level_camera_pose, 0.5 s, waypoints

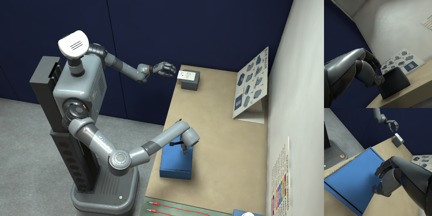R 84 1448 925, 1 99 -15, -4 15 99, 31, tips 17 23 123, 26 70 125, 6 70 125, -15 71 121. L 36 1523 1573, 91 37 -20, -36 93 8, 26, tips 17 -25 124, 25 -68 124, 6 -68 124, -13 -40 67. Base. Camera 2406, -2 77 64, 100 2 0
R521862481501599485496515599031t500500500i500500500m500500500r500500500 L509881643591537480464593508026t500500500i500500500m500500500r500500500 B500500500

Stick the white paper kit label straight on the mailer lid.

L514881642591537480464593508026m500500501
